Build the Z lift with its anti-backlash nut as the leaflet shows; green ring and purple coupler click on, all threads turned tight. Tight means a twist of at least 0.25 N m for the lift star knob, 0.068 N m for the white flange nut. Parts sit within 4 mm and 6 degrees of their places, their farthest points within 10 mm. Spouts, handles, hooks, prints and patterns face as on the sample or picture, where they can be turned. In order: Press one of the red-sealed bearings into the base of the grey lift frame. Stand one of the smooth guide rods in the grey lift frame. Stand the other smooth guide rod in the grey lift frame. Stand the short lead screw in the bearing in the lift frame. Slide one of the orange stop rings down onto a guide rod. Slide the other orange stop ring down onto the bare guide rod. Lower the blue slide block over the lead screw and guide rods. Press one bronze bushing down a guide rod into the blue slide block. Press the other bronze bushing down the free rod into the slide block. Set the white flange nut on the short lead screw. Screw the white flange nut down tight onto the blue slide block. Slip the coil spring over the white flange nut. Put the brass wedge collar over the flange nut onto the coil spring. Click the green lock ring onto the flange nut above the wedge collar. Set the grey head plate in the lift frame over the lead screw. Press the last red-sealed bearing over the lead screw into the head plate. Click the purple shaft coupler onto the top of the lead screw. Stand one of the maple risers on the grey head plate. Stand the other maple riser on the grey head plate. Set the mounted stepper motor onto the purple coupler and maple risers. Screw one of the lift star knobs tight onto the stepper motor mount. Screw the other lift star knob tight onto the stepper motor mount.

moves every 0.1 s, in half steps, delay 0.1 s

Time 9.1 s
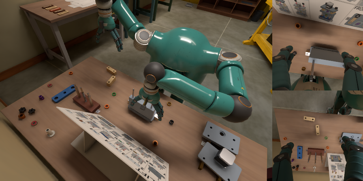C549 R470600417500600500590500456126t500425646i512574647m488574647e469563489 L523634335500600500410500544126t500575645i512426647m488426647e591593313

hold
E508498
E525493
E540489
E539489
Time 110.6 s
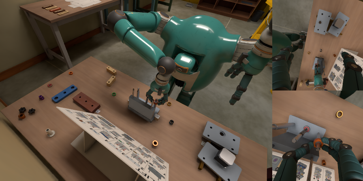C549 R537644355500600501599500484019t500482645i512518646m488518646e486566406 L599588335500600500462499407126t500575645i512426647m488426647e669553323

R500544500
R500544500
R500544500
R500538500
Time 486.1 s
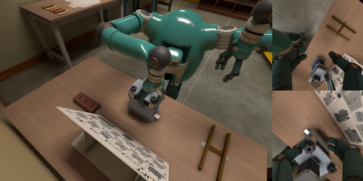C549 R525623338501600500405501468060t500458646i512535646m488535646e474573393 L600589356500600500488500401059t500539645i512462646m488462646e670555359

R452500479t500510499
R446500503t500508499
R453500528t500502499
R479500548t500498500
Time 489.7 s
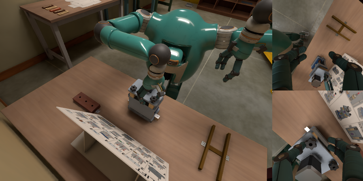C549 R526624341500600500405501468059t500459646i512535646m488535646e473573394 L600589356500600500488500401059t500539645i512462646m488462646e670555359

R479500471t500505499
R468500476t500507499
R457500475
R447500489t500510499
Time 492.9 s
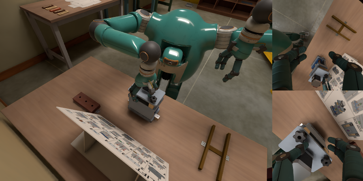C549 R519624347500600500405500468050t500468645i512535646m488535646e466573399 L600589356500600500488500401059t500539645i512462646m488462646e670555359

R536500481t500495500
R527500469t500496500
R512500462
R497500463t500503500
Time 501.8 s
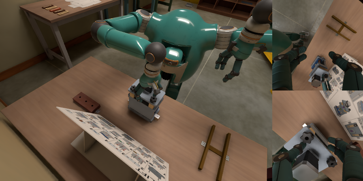C549 R523624347500600501405500468057t500461646i512535646m488535646e468573397 L600589356500600500488500401059t500539645i512462646m488462646e670555359

R503500514
R506500504t500502500i500499500m500498500
R522500485t500504500i500495500m500495500
R542500470500498500500t500504500
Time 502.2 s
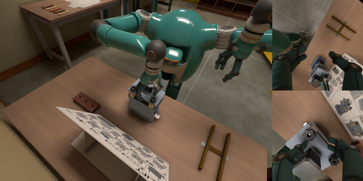C549 R524624349500600500405500468053t500464645i512534646m488534646e467573398 L600589356500600500488500401059t500539645i512462646m488462646e670555359

R537500474500466500500t500505500i500495500m500495500
R516500490500424500500t500504500i500496500m500496500
R502500499500400500500t500501500i500499500m500498500
R498500501502394499500t500510498i500492499m500492499
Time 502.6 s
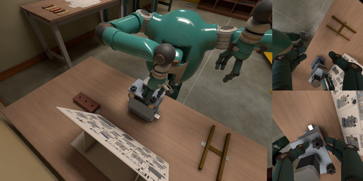C549 R530624345500600500431500428042t500469645i512529646m488528647e474574393 L600589356500600500488500401059t500539645i512462646m488462646e670555359

R498500501502424499500t500501500i500499500m500499500
R500500500499470498500t500509498i500493498m500493498
R500500500t500497501i500502500m500503500
R500500500500500500500t500499501i500500501m500500501
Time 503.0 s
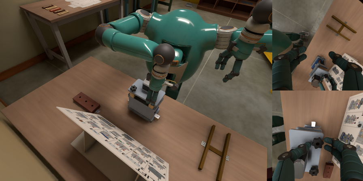C549 R530624345501600500459501409031t500475644i512524645m488524645e473575393 L600589356500600500488500401059t500539645i512462646m488462646e670555359

Ri500498501m500497501
R500500500t500499501m500496501
Ri500496500m500495500
Ri500496500m500495500
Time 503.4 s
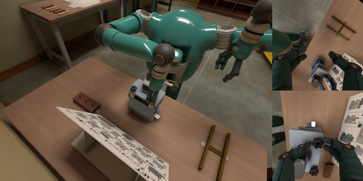C549 R530624345501600501459501409033t500473646i512523646m488522647e474575393 L600589356500600500488500401059t500539645i512462646m488462646e670555359

Ri500496501m500495500
Ri500496500m500495500
Ri500501500m500495500
Rt500502499i500498499m500499499
Rt500511497i500492497m500493497
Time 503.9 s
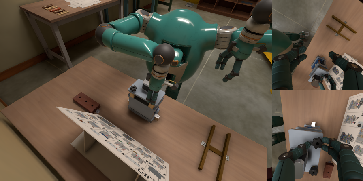C549 R530624345501600500458501409029t500472646i512520647m488517647e473575393 L600589356500600500488500401059t500539645i512462646m488462646e670555359

Rt500522492i500483494m500485493
Rt500529487i500476490m500477490
Rt500528487i500476490m500477490
Rt500528487i500476490m500476490
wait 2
R501498502500522500500m500477489
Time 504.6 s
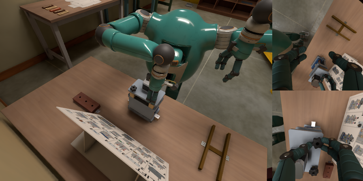C549 R530624345501600500459501409021t500478644i512517646m488515646e473575393 L600589356500600500488500401059t500539645i512462646m488462646e670555359

R501498502500546500500
R500500500500554500500
R500500500500554500500
R500498500500556500500
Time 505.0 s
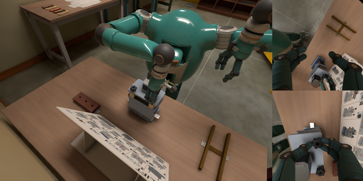C549 R530624345501600500433501426021t500478644i512517646m488515646e473574394 L600589356500600500488500401059t500539645i512462646m488462646e670555359

R500498500501556502500
R501500502500556500500
R501498502500556500500
R501498502502554499500i500480491m500475488
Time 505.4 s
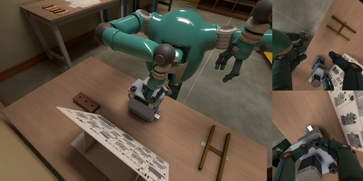C549 R530624344500600499409500460020t500478644i512515646m488516646e474574394 L600589356500600500488500401059t500539645i512462646m488462646e670555359

R501498502502552499500
R501498502500542500500
R501498502500528500500
R501498504500522500500
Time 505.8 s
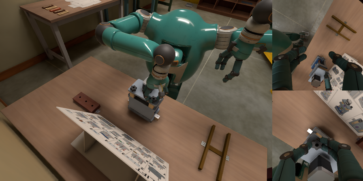C549 R530624344500600500400500491020t500478644i512514645m488516646e474573393 L600589356500600500488500401059t500539645i512462646m488462646e670555359

R501498504500520500500
R500500500500496500500
hold
Ri500483492m500474488
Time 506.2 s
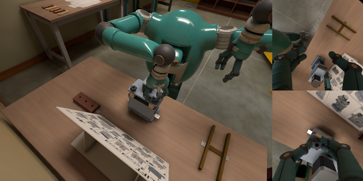C549 R530624344500600500400500494020t500478644i512513645m488516646e474573393 L600589356500600500488500401059t500539645i512462646m488462646e670555359

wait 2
Rt500521491i500487494m500480491
Rt500508498i500495499m500493498
Rt500499500i500501500m500501500
Rt500498500i500502500m500502500
Rt500497500i500503500m500503500
R501500502t500496500i500504500m500504500
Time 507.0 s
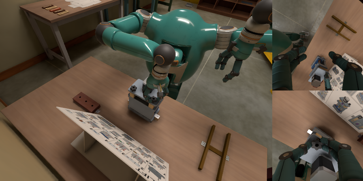C549 R530624344500600500400500494025t500475645i512516646m488519647e474573393 L600589356500600500488500401059t500539645i512462646m488462646e670555359

Rt500493500i500513500m500510500
Rt500495500i500514500m500508500
Rt500499501
Ri500503501
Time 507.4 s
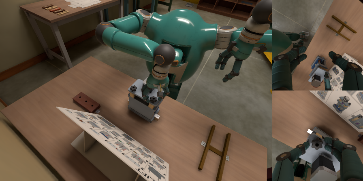C549 R530624344500600500400500494042t500469645i512529646m488528647e474573393 L600589356500600500488500401059t500539645i512462646m488462646e670555359

hold
hold
Ri500499500
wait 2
R500480500
R500456500t500496500i500504500m500504500
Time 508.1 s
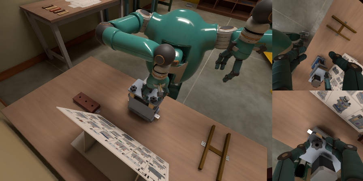C549 R530624344500600500400500495040t500471646i512529647m488528647e474573393 L600589356500600500488500401059t500539645i512462646m488462646e670555359

R499434503t500488500i500512500m500512500
R499424509t500486500i500514500m500514500
R495428532e490448521
R490442559e473444536
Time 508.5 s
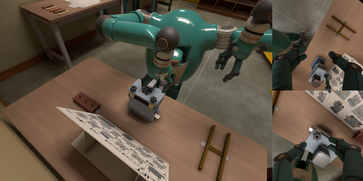C549 R530607347500600500400500495065t500458646i512541647m488541647e474563396 L600589356500600500488500401059t500539645i512462646m488462646e670555359

R486454573
R486468573t500499500
R488476562
R491482546
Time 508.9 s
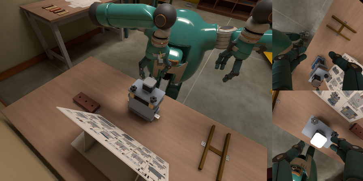C549 R527599362500600499400500495069t500456646i512543647m488542647e466557404 L600589356500600500488500401059t500539645i512462646m488462646e670555359

R496490523
hold
hold
hold
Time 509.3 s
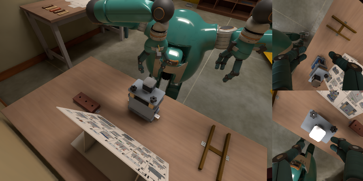C549 R526598365500600500400500495069t500456646i512543647m488542647e465556406 L600589356500600500488500401059t500539645i512462646m488462646e670555359

hold
hold
hold
hold
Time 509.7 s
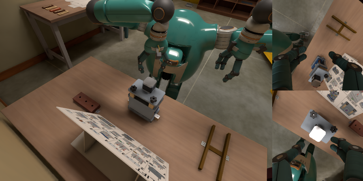C549 R526598365500600500400500495069t500456646i512543647m488542647e465556405 L600589356500600500488500401059t500539645i512462646m488462646e670555359

hold
hold
hold
hold
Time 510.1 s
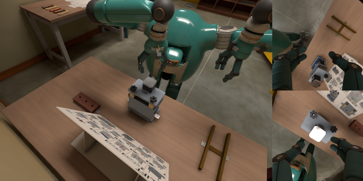C549 R526598365500600500400500495069t500456646i512543647m488542647e465556405 L600589356500600500488500401059t500539645i512462646m488462646e670555359

done
